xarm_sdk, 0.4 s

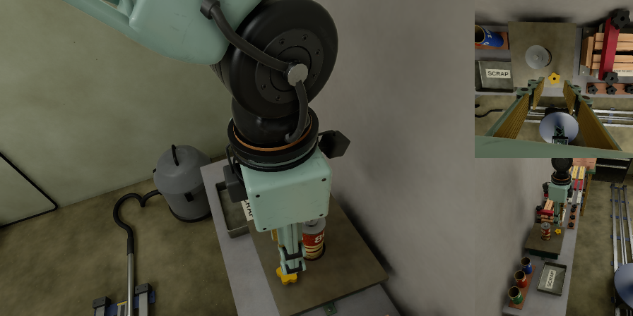R 803 102 228, 1 0 -100, -9 -100 0, 49. Base. Camera 743 -104 659, 6 71 -70, 95 -24 -17
arm.set_servo_cartesian([802.8, 101.8, 227.9, -179.8, -0.5, -4.9])
arm.set_gripper_position(234)
base.move(0.0, 0.0, 0.0)

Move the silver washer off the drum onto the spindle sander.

arm.set_servo_cartesian([853.6, 135.5, 267.7, -179.9, -0.1, -3.2])
arm.set_gripper_position(187)
base.move(0.0, -0.2, 0.0)
